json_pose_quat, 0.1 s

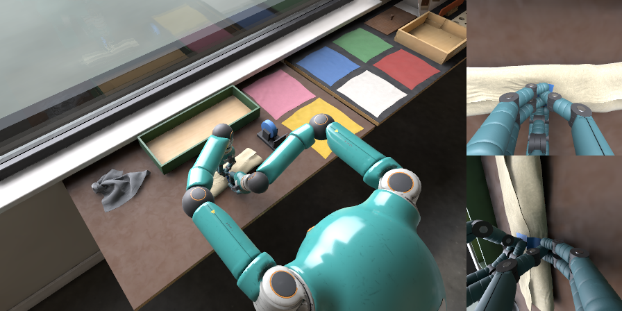R 555 26 21, 63 1 -77, -77 -1 -63, 0, tips 0 -3 144, 12 3 146, -12 3 146. L 606 20 39, 0 -1 -100, 1 -100 1, 0, tips 0 1 143, 12 -1 145, -12 -1 145. Base. Camera -11 424 1119, 49 -35 -80, -60 -80 -2
{"right": {"position": [0.555, 0.026, 0.021], "rotation": [0.239, -0.669, 0.663, -0.235], "gripper": 0.000, "thumb": [0.000, -0.003, 0.144], "index": [0.012, 0.003, 0.146], "middle": [-0.012, 0.003, 0.146]}, "left": {"position": [0.606, 0.020, 0.039], "rotation": [0.005, 1.000, 0.004, -0.002], "gripper": 0.000, "thumb": [0.000, 0.001, 0.143], "index": [0.012, -0.001, 0.145], "middle": [-0.012, -0.001, 0.145]}, "base": [0.000, 0.000, 0.000]}

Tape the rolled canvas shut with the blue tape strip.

{"right": {"position": [0.558, 0.026, 0.021], "rotation": [0.238, -0.669, 0.664, -0.234], "thumb": [0.000, 0.005, 0.141], "index": [0.012, -0.005, 0.143], "middle": [-0.012, -0.003, 0.143]}, "left": {"position": [0.606, 0.020, 0.038], "rotation": [0.005, 1.000, 0.004, -0.003], "thumb": [0.000, -0.004, 0.141], "index": [0.012, 0.003, 0.143], "middle": [-0.012, 0.004, 0.143]}}
